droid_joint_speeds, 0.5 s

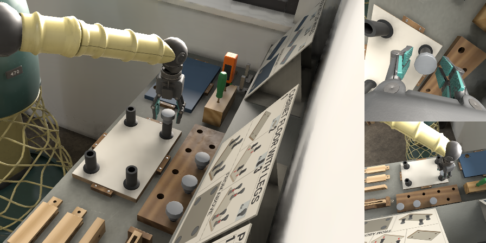R joints 118 0 64 88 121 68 137, 682 239 112, 0 0 -100, 88 47 0, 65. Torso joints 548. Camera 1275 -552 894, -43 64 -63, 79 61 9

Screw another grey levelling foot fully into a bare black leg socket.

[-0.08, 0.07, 0.20, -0.02, -0.13, 0.19, -1.19, 0.42, 0.000]
